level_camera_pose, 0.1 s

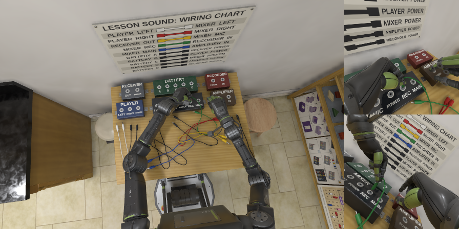R 201 1009 294, -24 79 57, -28 -62 73, 6, tips 15 32 124, 15 62 126, 6 43 74, -10 40 66, -22 39 60. L 104 1031 321, 61 79 -4, -5 -1 -100, 0, tips 14 -41 126, 16 -54 126, 6 -45 65, -10 -42 58, -21 -41 53. Base. Camera 1965, 0 98 21, 100 0 0
R550752323476579557472438573006t500500500i500500500m500500500r500500500l500500500 L526758330561579496495499400000t500500500i500500500m500500500r500500500l500500500 B500500500

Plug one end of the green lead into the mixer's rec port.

R550752324 L526759330t502489497i502513496r500500499
